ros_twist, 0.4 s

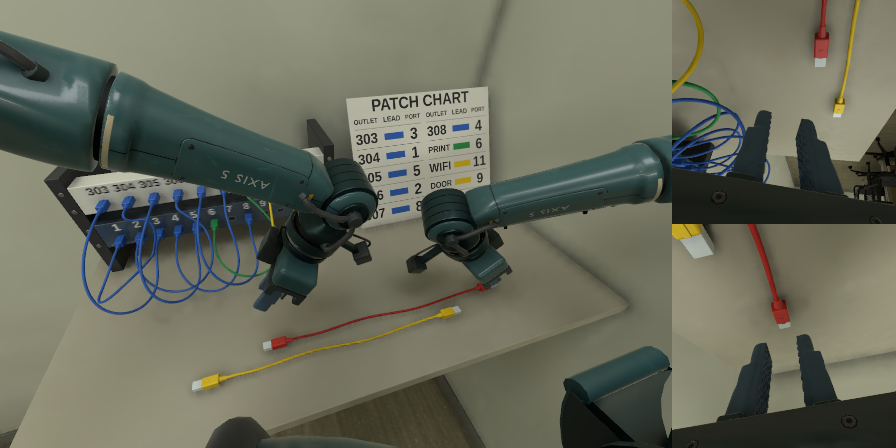R 356 -392 55, 1 -64 -77, 100 1 0, 23. L 388 -2 104, 16 52 -84, -95 31 0, 23. Base. Head -17 39. Camera 111 -25 445, 74 -23 -63, -30 -95 0

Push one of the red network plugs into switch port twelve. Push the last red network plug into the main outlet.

right_twist: {linear: {x: 0.000, y: 0.000, z: 0.000}, angular: {x: 0.00, y: 0.00, z: 0.00}}
right_gripper: {position: 0.023}
left_twist: {linear: {x: -0.053, y: -0.033, z: -0.090}, angular: {x: 0.00, y: 0.00, z: 0.61}}
left_gripper: {position: 0.023}
cmd_vel: {linear: {x: 0.000, y: 0.000}, angular: {z: 0.000}}
head: {pan: 0.00, tilt: 0.00}
